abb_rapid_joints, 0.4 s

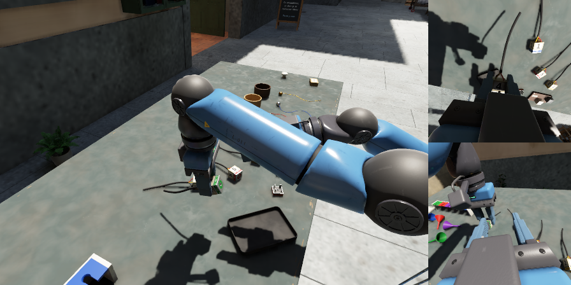R joints -19 -2 118 -6 -44 2, 594 -52 218, 92 25 -30, 27 -96 5, 56. L joints -16 51 50 7 -103 25, 660 17 139, -8 -10 -99, 13 -99 9, 30. Torso joints 674. Camera 508 401 550, 28 -77 -58, -94 -35 1
T_ROB_R: MoveAbsJ [-19.4,-1.6,118.5,-6.0,-44.4,2.4], vmax, fine, tool0;
T_ROB_R: g_MoveTo 56.0;
T_ROB_L: MoveAbsJ [-16.4,50.7,50.3,7.0,-103.5,24.9], vmax, fine, tool0;
T_ROB_L: g_MoveTo 29.7;
Set_torso [674.1];

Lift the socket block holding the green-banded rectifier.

T_ROB_R: MoveAbsJ [-22.4,0.9,115.8,-4.4,-44.2,1.2], vmax, fine, tool0;
T_ROB_L: MoveAbsJ [-15.6,60.6,37.2,11.3,-107.5,36.6], vmax, fine, tool0;
T_ROB_L: g_MoveTo 16.0;
